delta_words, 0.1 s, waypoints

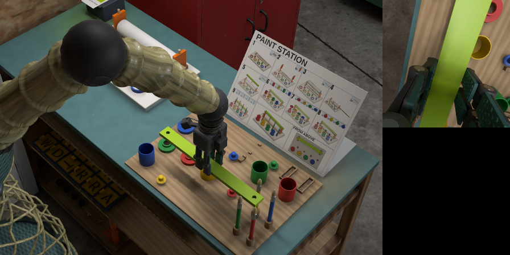R 50 1241 1016, 0 100 0, 70 0 71, 35. Base. Camera 1407, 0 73 68, 100 0 0

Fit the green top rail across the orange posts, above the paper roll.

R left 10 up 50 away 20 tipaway 0 close 35 B500500500
